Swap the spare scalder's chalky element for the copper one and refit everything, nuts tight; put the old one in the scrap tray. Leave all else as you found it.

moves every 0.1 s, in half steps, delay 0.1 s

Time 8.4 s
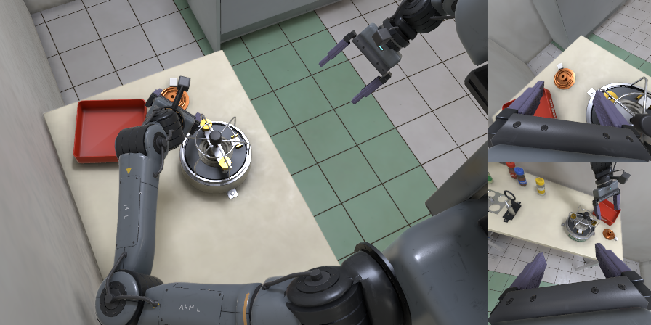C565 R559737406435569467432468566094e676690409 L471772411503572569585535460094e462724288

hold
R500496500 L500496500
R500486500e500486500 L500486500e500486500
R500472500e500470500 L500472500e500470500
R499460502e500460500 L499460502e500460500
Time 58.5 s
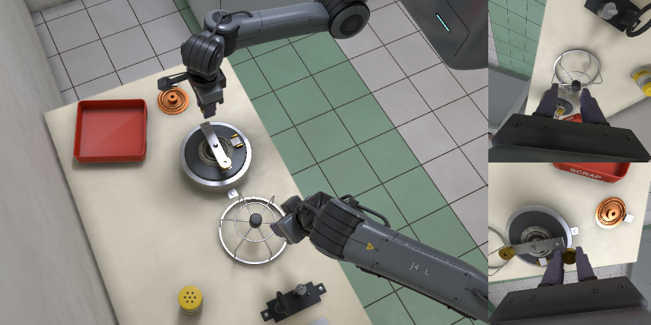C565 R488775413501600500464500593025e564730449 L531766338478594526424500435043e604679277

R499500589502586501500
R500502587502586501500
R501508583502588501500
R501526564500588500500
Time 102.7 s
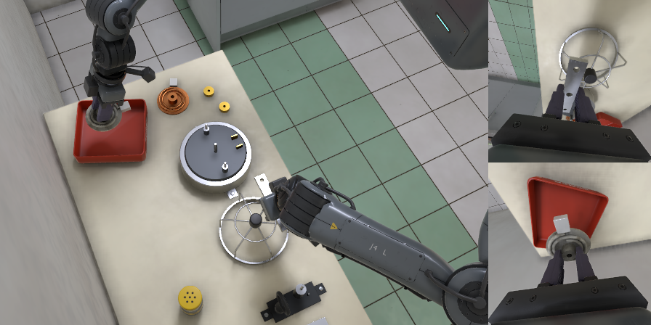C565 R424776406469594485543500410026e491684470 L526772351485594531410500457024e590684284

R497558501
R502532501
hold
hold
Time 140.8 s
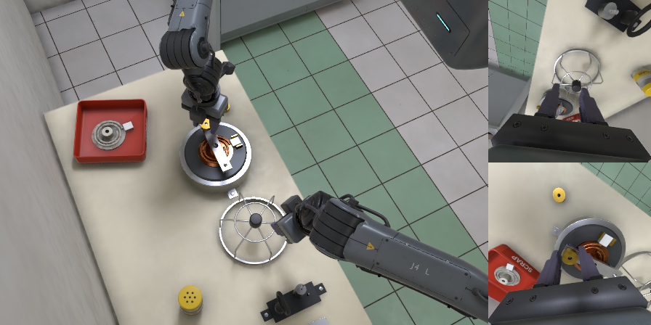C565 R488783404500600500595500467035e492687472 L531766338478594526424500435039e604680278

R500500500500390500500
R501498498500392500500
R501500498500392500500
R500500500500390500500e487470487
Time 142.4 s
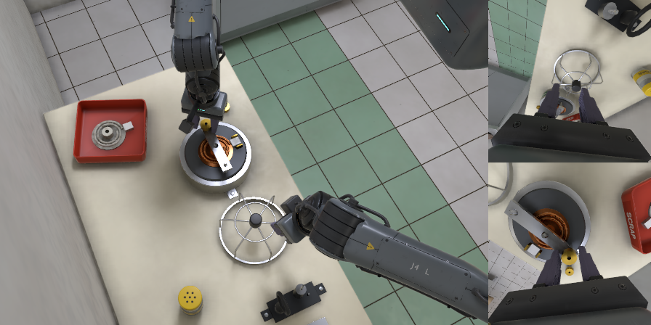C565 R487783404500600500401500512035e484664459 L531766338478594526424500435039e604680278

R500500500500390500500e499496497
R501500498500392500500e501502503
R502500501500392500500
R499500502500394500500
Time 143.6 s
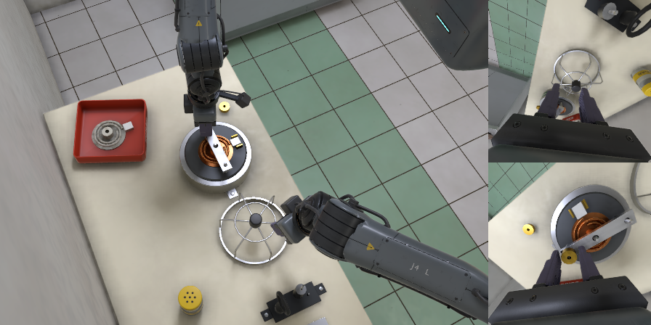C565 R488783403500600500506500400035e484653449 L531766338478594526424500435039e604680278

hold
hold
hold
hold
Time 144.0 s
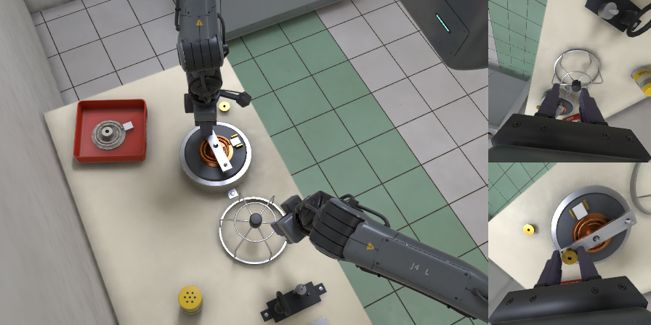C565 R488783404500600500506500400026e484653449 L531766338478594526424500435039e604680278

hold
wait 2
R500500500500546500500
R500500500500592500500e496538540
R500500500500606500500e499556551
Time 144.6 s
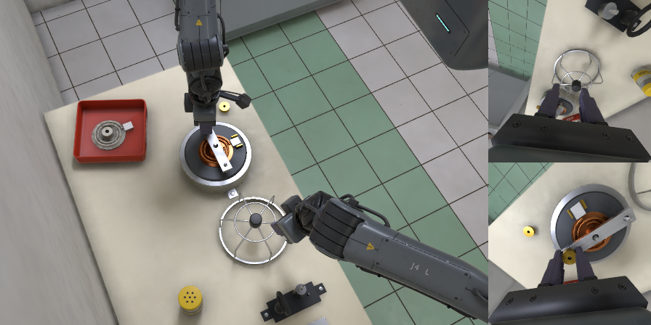C565 R488783404500600500492500400025e484654450 L531766338478594526424500435039e604680278

R500500500500608500500e503556551
R500500500500608500500
R500500500498608499500
R500500500500608500500
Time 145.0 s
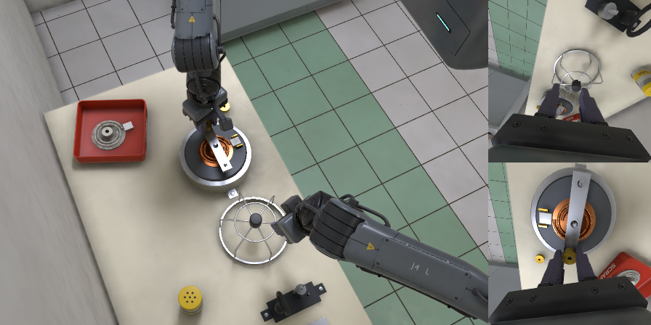C565 R488783404500600500421500439025e484665460 L531766338478594526424500435039e604680278

R500500500500608500500
R500500500500608500500
R500500500500608500500
R500500500500608500500
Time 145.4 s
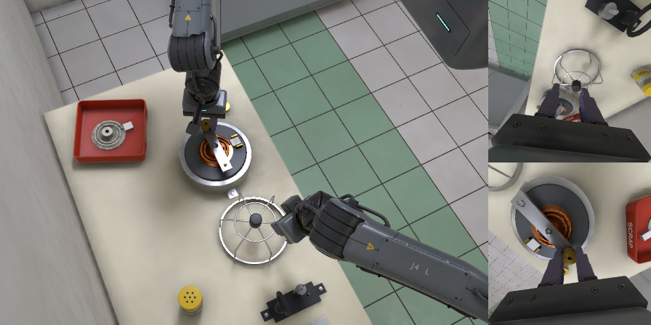C565 R488783403500600500401500517025e486672465 L531766338478594526424500435039e604680278

R500500500500606500500
R500500500500608500500
R500500500500608500500e505514510
R500500500500608500500
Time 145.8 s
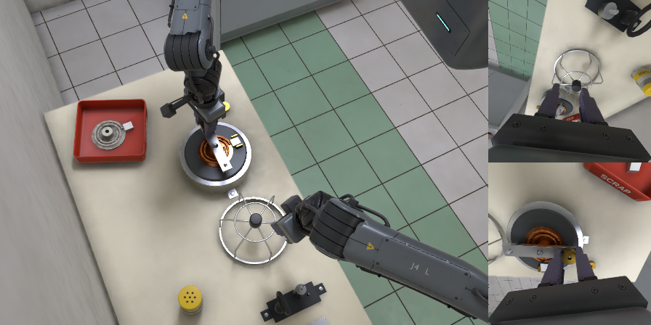C565 R488783404500600500445500584025e488679468 L531766338478594526424500435039e604680278

R500500500500608500500
R500500500500608500500e510520511
R500500500500608500500
R500500500500608500500
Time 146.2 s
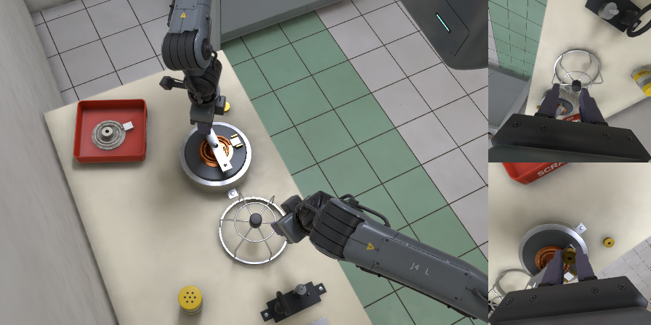C565 R488783404500600500525500597025e490683470 L531766338478594526424500435039e604680278

R500500500500608500500
R500500500500608500500
R500500500500608500500
R500500500500606500500e504508500
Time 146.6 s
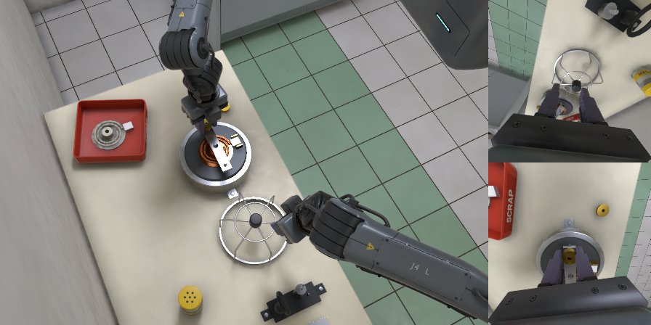C565 R488783404500600500588500547025e493688472 L531766338478594526424500435039e604680278

R500500500500608500500e499498497
R500500500500610500500e501502498
R500500500500612500500e499500497
R500500500500614500500e499500497
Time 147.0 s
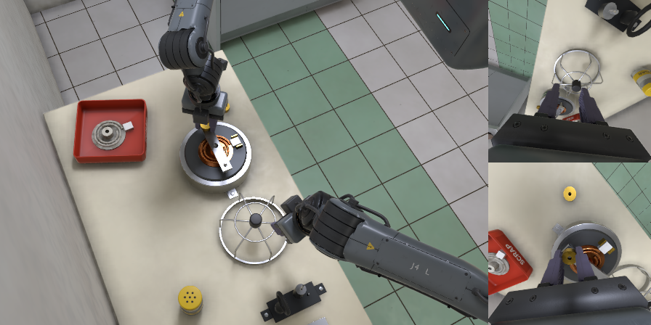C565 R488783404500600500595500469026e494690472 L531766338478594526424500435039e604680278

R500500500500604500500
R500502500500566500500
hold
hold
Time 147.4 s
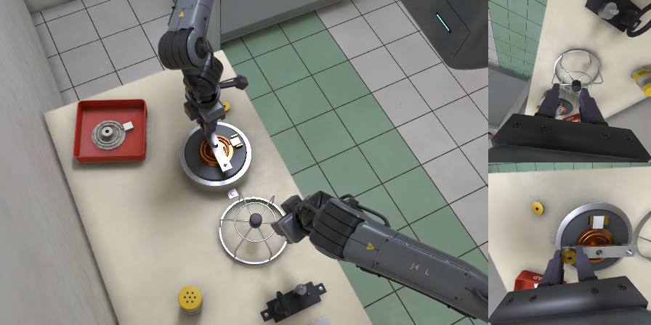C565 R488783404500600500554500416026e495691473 L531766338478594526424500435039e604680278

hold
R500502500500540500500
R500502500500580500500
R500502500500594500500
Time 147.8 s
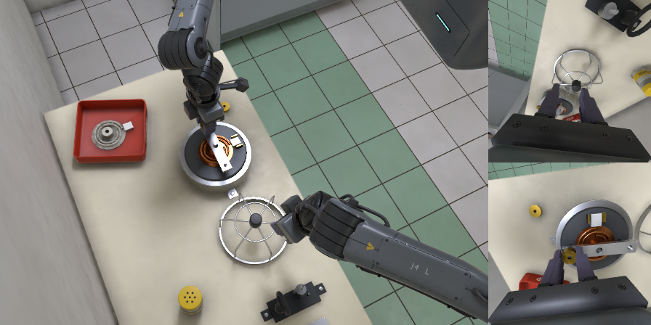C565 R488783404500600500543500410026e495692473 L531766338478594526424500435039e604680278

R500500500500588500507e508512502
R500500500500556500500
hold
hold
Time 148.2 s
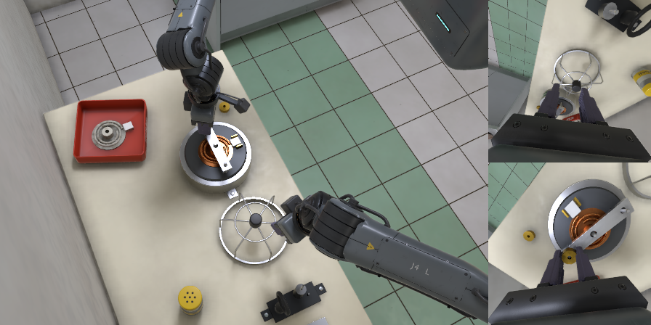C565 R487783404500600500486500401026e497694473 L531766338478594526424500435039e604680278

hold
hold
R500500500500494500500
R500500500500456500500
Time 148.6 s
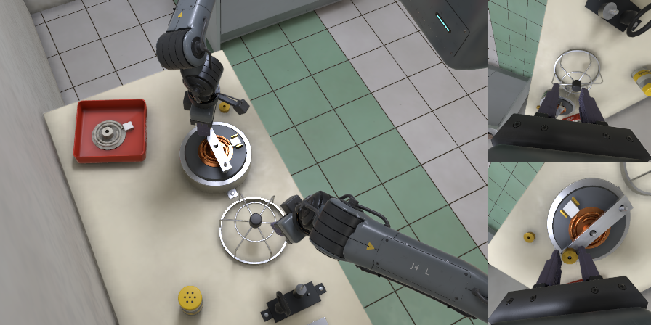C565 R488783404500600500485500401035e497695473 L531766338478594526424500435039e604680278

R500500500500418500500
R500500500500402500500
R500500500500404500500
R500500500500440500500
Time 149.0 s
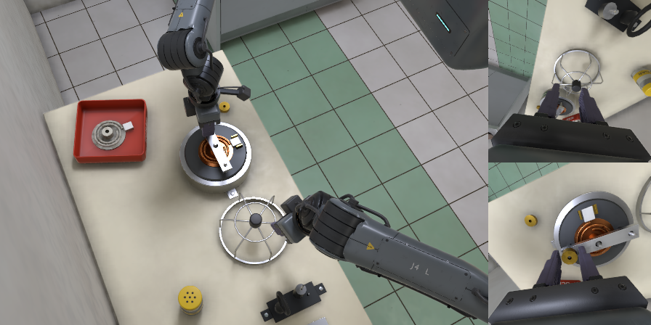C565 R488783404500600500536500407035e496692473 L531766338478594526424500435039e604680278

hold
hold
R500500500500500500465
hold
hold
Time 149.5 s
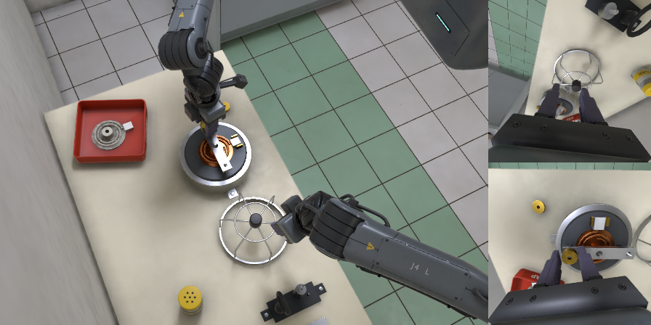C565 R488783404500600500559500420035e495691472 L531766338478594526424500435039e604680278

hold
hold
hold
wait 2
R500500500500530500500e500500500
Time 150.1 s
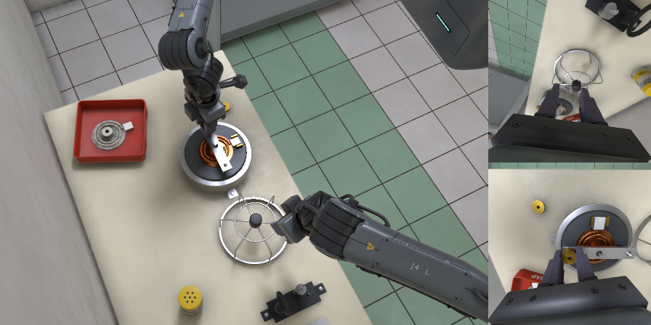C565 R488783404500600500559500419025e495691472 L531766338478594526424500435039e604680278

R500500500500562500500
R500500500500576500500
R500500500500572500500
R500500500500544500500
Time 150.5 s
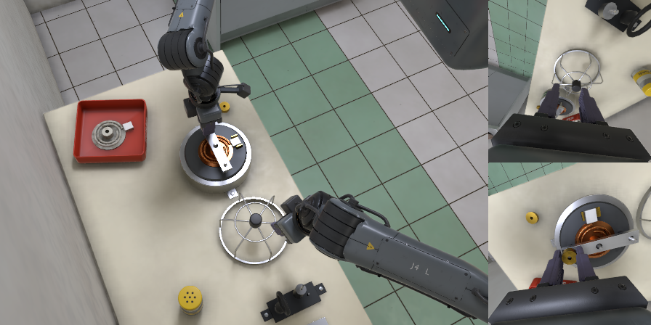C565 R488783404500600500527500404027e496692473 L531766338478594526424500435039e604680278

R500500500500516500500
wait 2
R500500500500502500510
R500500500500502500505
hold
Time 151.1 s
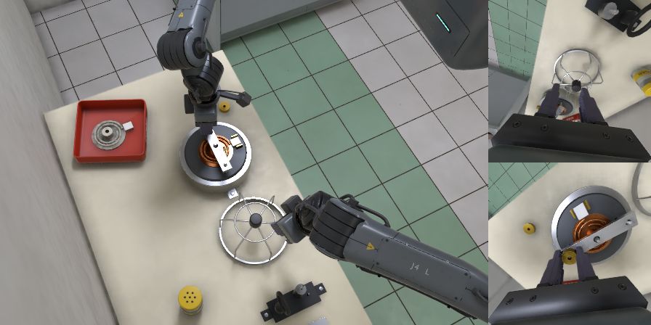C565 R488783404500600500507500400027e497694473 L531766338478594526424500435039e604680278

hold
hold
hold
R500500500500500500508
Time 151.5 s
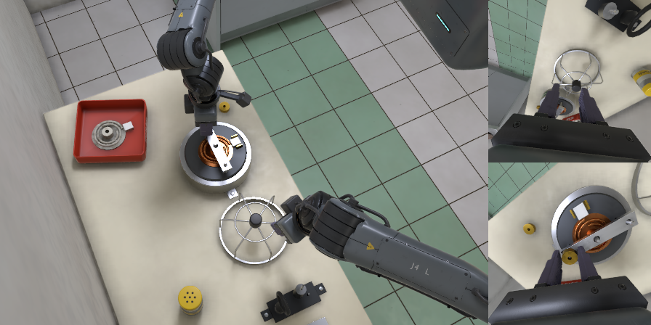C565 R488783404500600500507500400032e497694473 L531766338478594526424500435039e604680278

hold
hold
hold
R500492500
R498478499e489484503
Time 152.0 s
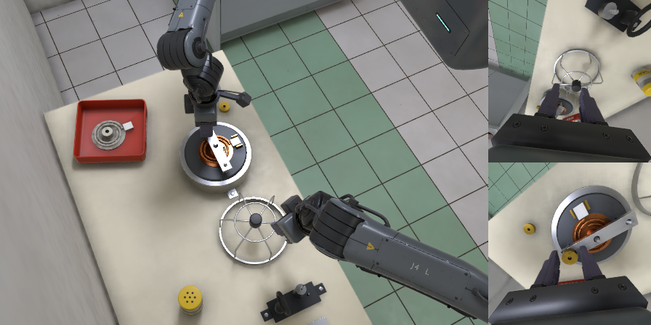C565 R488783404500600500507500400040e497694473 L531766338478594526424500435039e604680278

R501470506500480500500e477460507
R507476519500444500500e470446514
R512484531500420500500e478454524
R517492541501410498500
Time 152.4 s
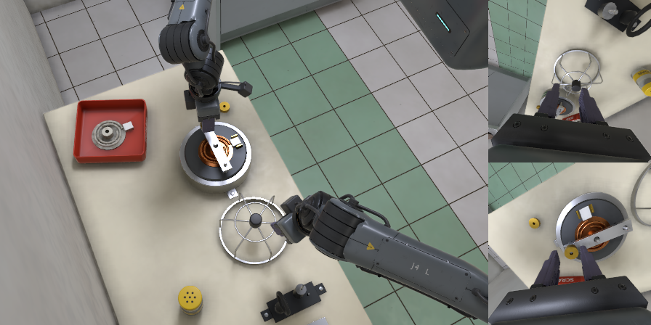C565 R488778405499600500527500404040e492686474 L531766338478594526424500435039e604680278

R520496543501408498500
R519500545500408500500
R518500547500408500500
R518502547500408500500e499476537
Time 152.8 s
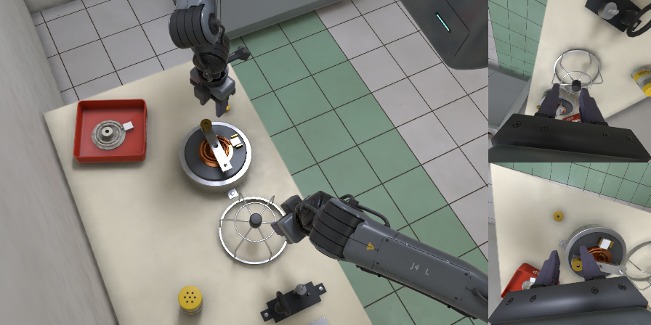C565 R492777415500600500583500444040e491681483 L531766338478594526424500435039e604680278

R519504542500408500500
R516508538500408500500
R515516533501408498500
R510522525501408498500
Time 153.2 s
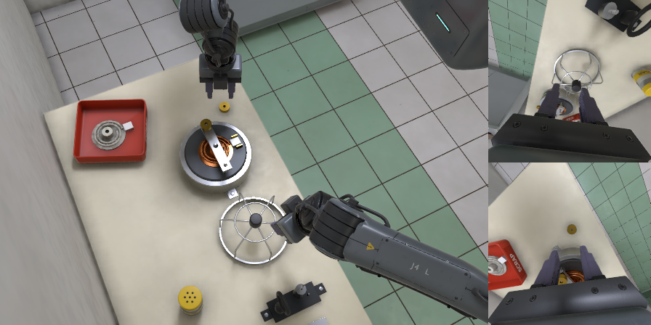C565 R496778424500600500599500511040e491677491 L531766338478594526424500435039e604680278

R507530519500408500500
R504538512499408502500
R503544507500408500500
R502546501500408500500
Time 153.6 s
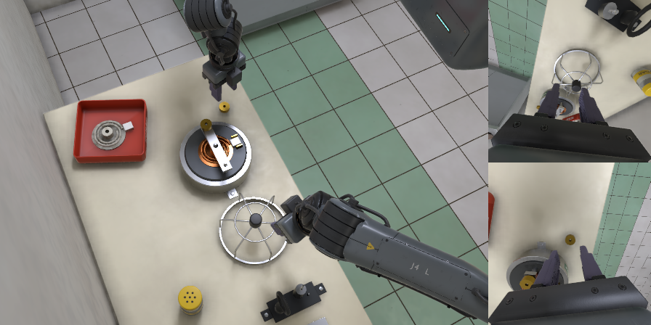C565 R498784429500600500568500573040e492677492 L531766338478594526424500435039e604680278

R500546500500412500500
R500546500500416500500
R500534500500438500500
R500514500500470500500
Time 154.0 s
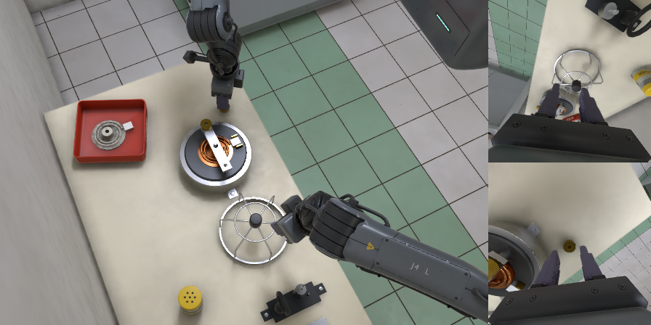C565 R498795429500600500508500600040e491680487 L531766338478594526424500435039e604680278

R499502502
hold
hold
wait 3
R500518500e500504493
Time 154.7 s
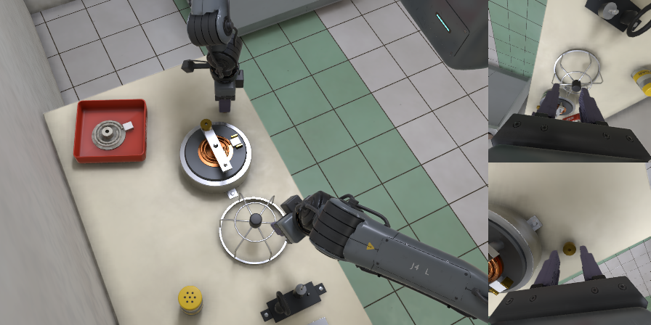C565 R498797429500600500495500600040e491680486 L531766338478594526424500435039e604680278

R501536498e502514485
R501538498
R500530500
R500516500
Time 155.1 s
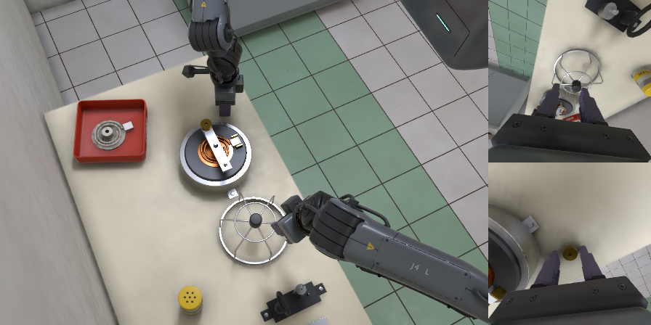C565 R498803429500600500495500600040e492683484 L531766338478594526424500435039e604680278

hold
R500500500
R500500500500500500460
hold
R500500500
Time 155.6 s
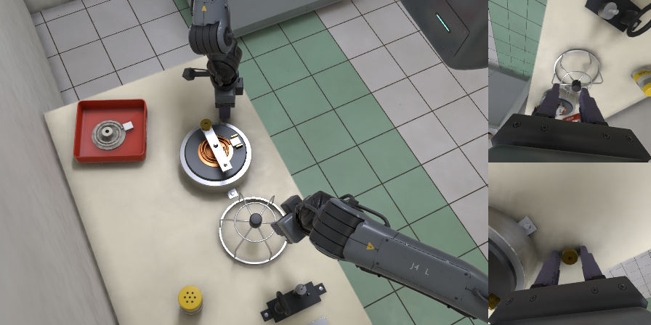C565 R498805429500600500495500600040e492684483 L531766338478594526424500435039e604680278

hold
hold
hold
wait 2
R500486500
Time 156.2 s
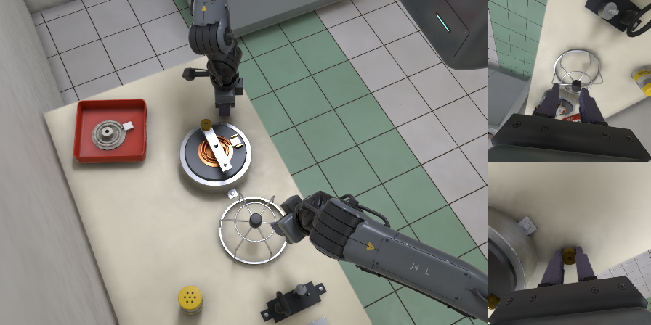C565 R498805429500600500495500600025e492684483 L531766338478594526424500435039e604680278

R500468500500494500500
R500450500500466500500
R500438500500438500500
R500428500500420500500
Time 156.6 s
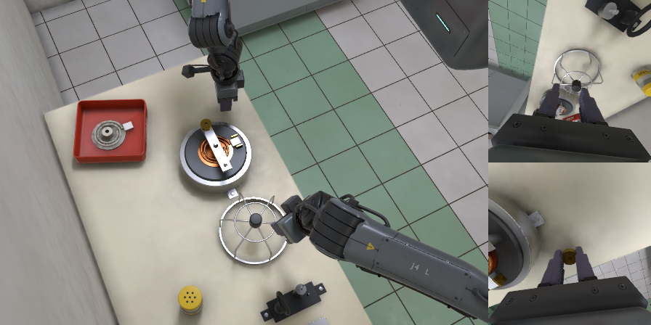C565 R498796429500600500477500597025e491680485 L531766338478594526424500435039e604680278

R498422499500408500500e479434504
R499428490500406500500e479436492
R499440478501406498500e482448480
R504460460501404498500e483462455
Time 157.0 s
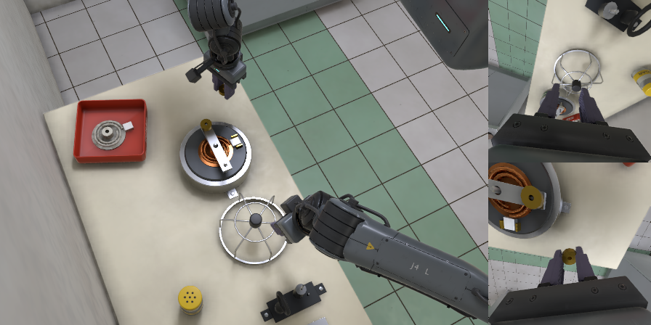C565 R498780427500600500420500560025e486666486 L531766338478594526424500435039e604680278

R502478440500404500500
R501490426500406500500
R503496419500406500500
R501500418500406500500
